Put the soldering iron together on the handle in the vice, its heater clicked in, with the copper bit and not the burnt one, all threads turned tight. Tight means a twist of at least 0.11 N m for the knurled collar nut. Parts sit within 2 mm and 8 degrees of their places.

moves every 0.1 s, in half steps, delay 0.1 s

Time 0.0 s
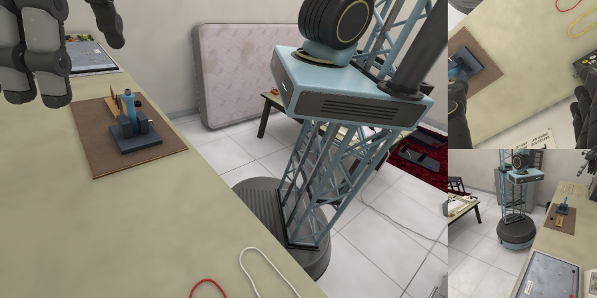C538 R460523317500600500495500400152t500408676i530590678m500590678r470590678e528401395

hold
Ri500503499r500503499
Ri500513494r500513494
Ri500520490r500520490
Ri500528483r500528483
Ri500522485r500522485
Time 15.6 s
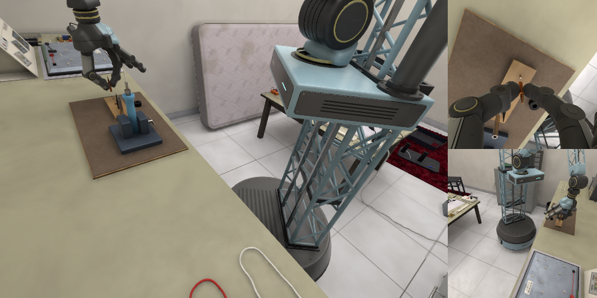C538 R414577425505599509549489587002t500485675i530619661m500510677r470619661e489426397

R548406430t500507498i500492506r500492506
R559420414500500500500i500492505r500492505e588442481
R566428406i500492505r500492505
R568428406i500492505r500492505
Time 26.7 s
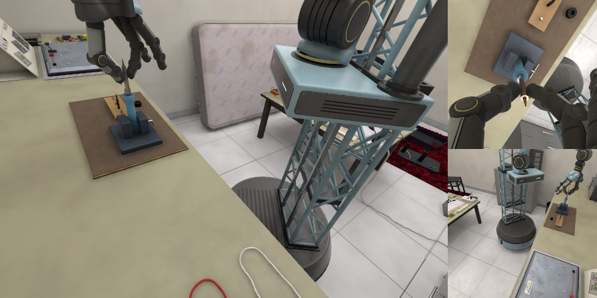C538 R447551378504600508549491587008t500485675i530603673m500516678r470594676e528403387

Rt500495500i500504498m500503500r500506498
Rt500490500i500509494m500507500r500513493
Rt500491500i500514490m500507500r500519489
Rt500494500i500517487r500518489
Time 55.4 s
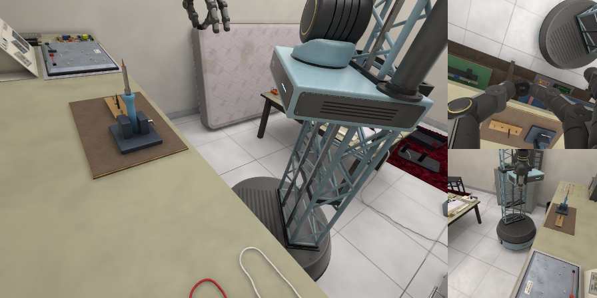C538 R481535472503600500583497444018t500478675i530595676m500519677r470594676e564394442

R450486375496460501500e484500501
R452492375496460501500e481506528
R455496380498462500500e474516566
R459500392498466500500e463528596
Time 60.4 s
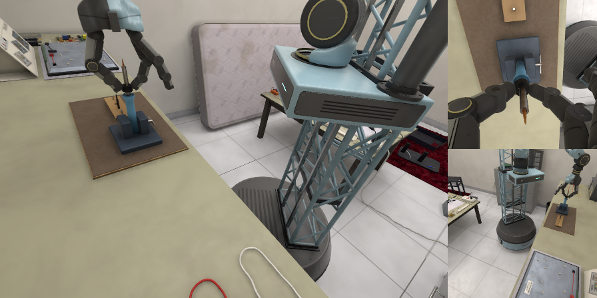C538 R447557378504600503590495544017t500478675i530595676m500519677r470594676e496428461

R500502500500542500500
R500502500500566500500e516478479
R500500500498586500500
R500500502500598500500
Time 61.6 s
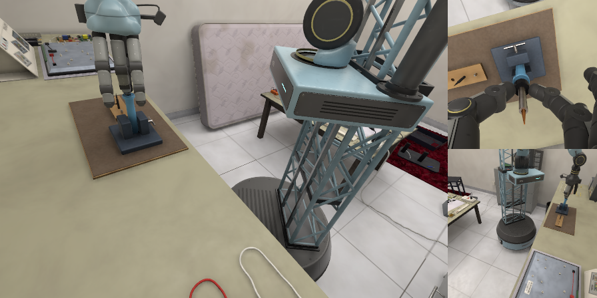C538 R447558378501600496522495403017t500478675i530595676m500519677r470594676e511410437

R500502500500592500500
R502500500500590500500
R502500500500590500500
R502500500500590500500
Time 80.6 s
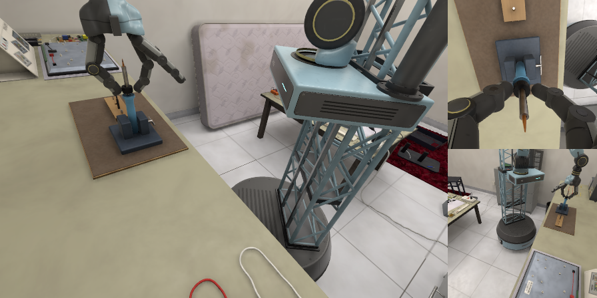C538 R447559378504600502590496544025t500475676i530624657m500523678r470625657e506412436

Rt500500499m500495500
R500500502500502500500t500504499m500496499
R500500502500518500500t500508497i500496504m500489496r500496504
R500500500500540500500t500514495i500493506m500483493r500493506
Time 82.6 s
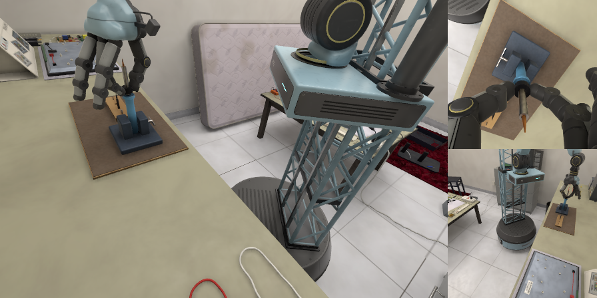C538 R447559378498600496444496417017t500478676i530597675m500519678r470598675e519404411

R500498500500588500500
R500500500500588500500
R500498500500588500500
R500498500500588500500
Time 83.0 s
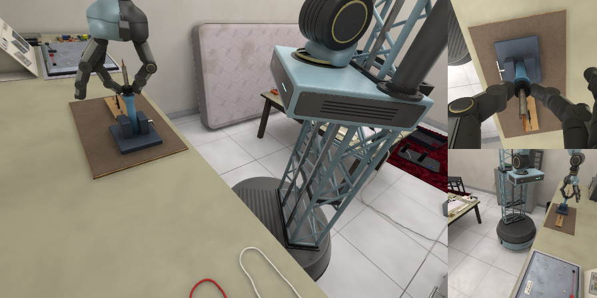C538 R447560378496600499405496469017t500478676i530595676m500519678r470597676e522403404

R500500500500588500500
R500500500500588502500
R500500500500588502500
R500498500500590500500
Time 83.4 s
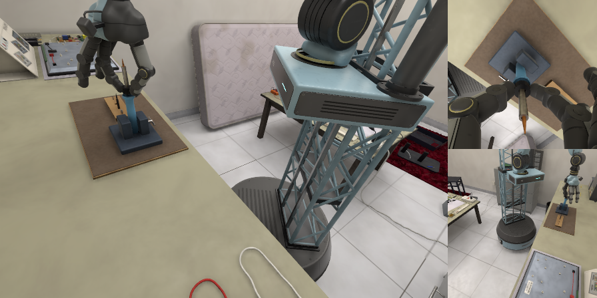C538 R447560378496600501406495535017t500478676i530595676m500519678r470597676e524403397

R500500502500590500500
R500500502500592500500
R500498502500592500500
R500500502500592500500
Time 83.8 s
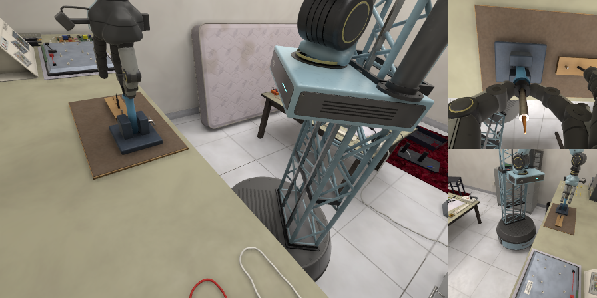C538 R447559378497600504449496586017t500478676i530595676m500519678r470597676e525404390

R500500502500592500500e506510458
R500500502500594500500
R500500502502594500500
R500500502502590500500
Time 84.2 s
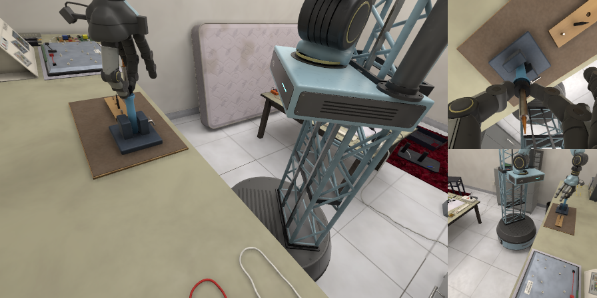C538 R447560378500600504517496598017t500478676i530595676m500519678r470597676e526406382

R500500502500580500500
R500500502500564500500
R500500502500550500500
R502500502500538500500
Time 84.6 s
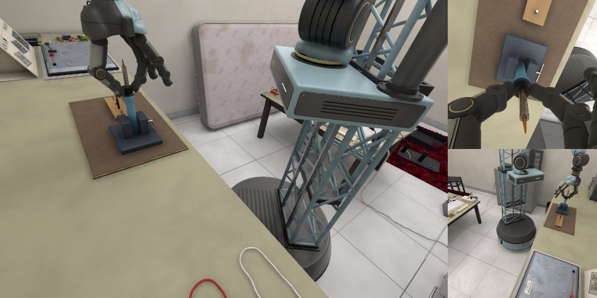C538 R447559378503600503569496572018t500478676i530595676m500519678r470597676e527408375

R501500504500526500500
R501500504
hold
R501500504500500500500
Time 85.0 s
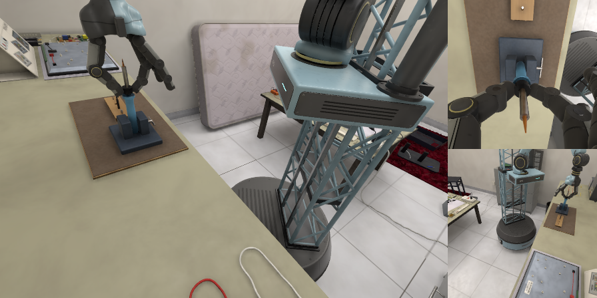C538 R447560378503600503582496557017t500478676i530595676m500519678r470597676e527409373

hold
R501500504500508500500t500516494m500479491
R501500504500524498500m500478491
R501500504500530498500
R500500502502518500500t500517493r500499500
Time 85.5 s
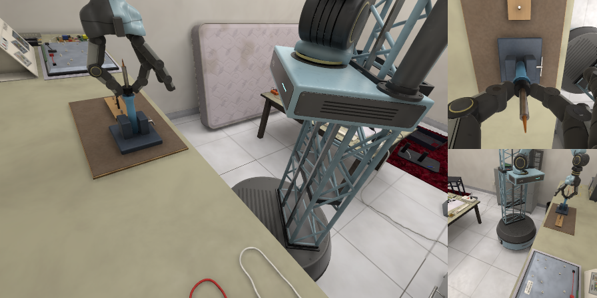C538 R447560378504600502587496549017t500478676i530595676m500518677r470597676e527409373

hold
R502500502500500500500r500499500
hold
hold
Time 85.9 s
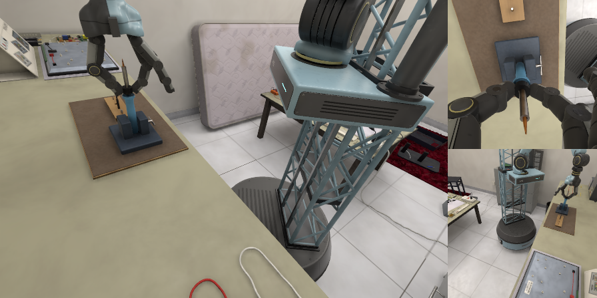C538 R447560378504600502591496542016t500479676i530595676m500518677r470596676e527410372

Rt500510496m500487495r500499500
Rt500502499m500498499r500501500
Rt500499500m500501500r500501500
hold
Rt500499500m500501500r500499500
Rm500501500
Rt500497500m500504500
Rt500493499i500514493m500508500r500514493
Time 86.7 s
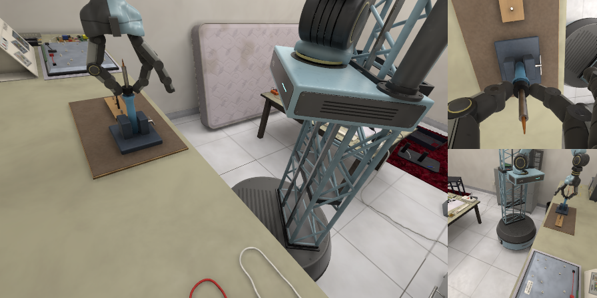C538 R447560379504600502591496542021t500476676i530595676m500520678r470595676e527409372

Rt500488499i500520489m500511500r500517491
Rt500488499i500520488m500512500r500520488
Rt500492500i500515489r500514490
Ri500511491r500511491
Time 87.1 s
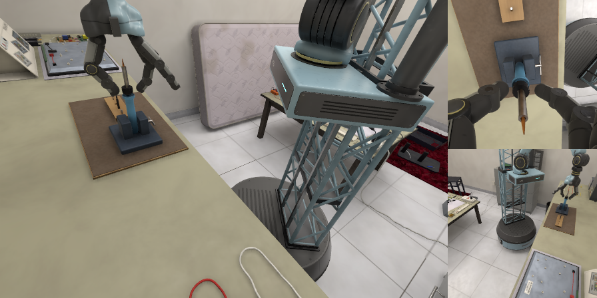C538 R447560379504600502591496542041t500466676i530612667m500530678r470611668e527409372

Ri500508493r500508493
hold
R500496500
R500486500i500501499
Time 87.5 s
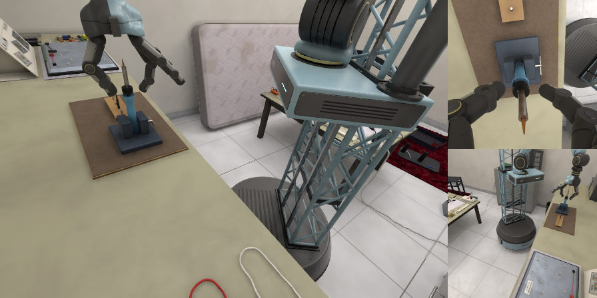C538 R447560379504600502591496542049t500463676i530623658m500535678r470623658e527409372

R500472500r500501499
R498452502
R496432509
R492414520
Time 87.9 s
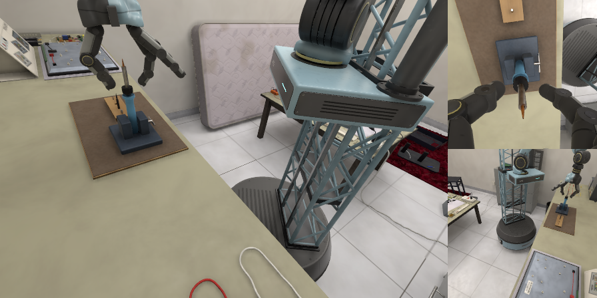C538 R447554379504600502591496542049t500463676i530624657m500535678r470624657e531407374

R490410524
R488420525
R490438520
R493460516
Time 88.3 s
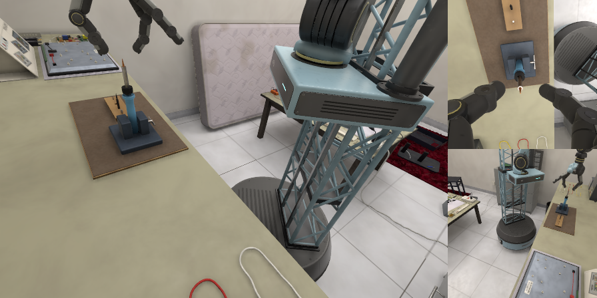C538 R445535383503600502591496542049t500463676i530624657m500535678r470624657e539401382

R496478509
hold
hold
hold
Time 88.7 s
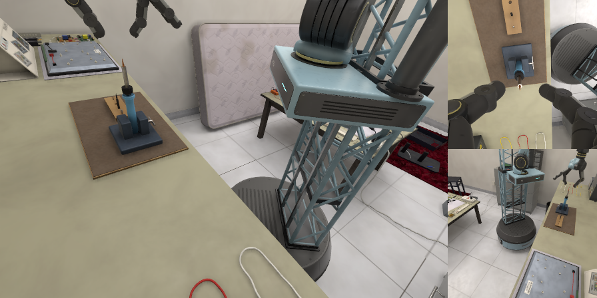C538 R444529385504600502591496542049t500463676i530624657m500535678r470624657e540400385

hold
hold
hold
hold
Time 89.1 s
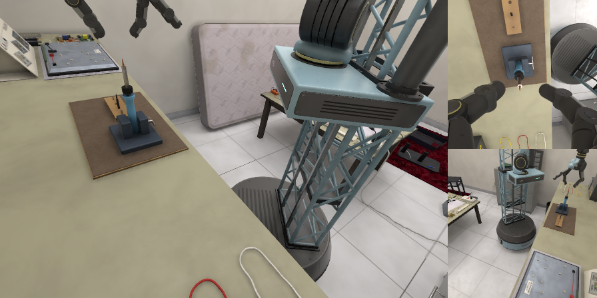C538 R444530385504600502591496542049t500463676i530624657m500535678r470624657e540400385

hold
hold
hold
hold
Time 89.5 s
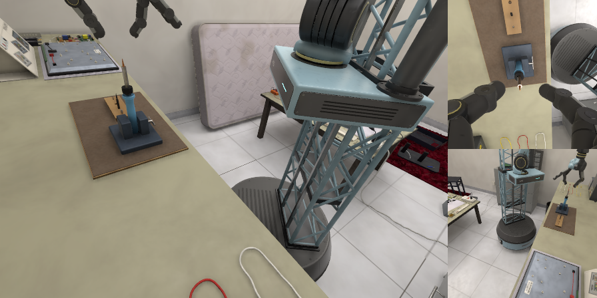C538 R444530385504600502591496542049t500463676i530624657m500535678r470624657e540400385

done
